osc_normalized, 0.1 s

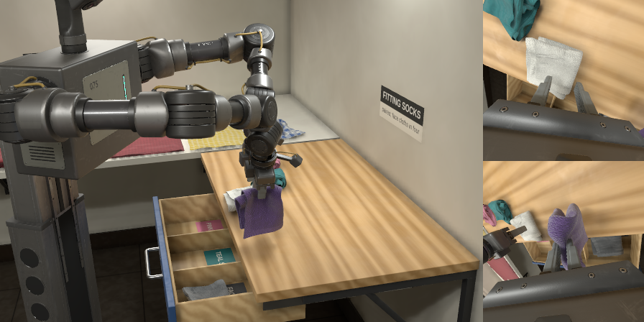R 492 116 969, -18 40 -90, 39 -81 -44, 13. L 402 332 892, -13 18 -98, 56 -80 -22, 44. Base. Camera 894 -1212 1608, -30 88 -37, 95 31 -3

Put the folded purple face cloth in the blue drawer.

[-0.072, -0.013, -0.006, 0.006, -0.011, 0.007, 0.89, 0.000, 0.000, 0.000, 0.000, 0.000, 0.000, 0.19, 0.000, 0.000, 0.000]
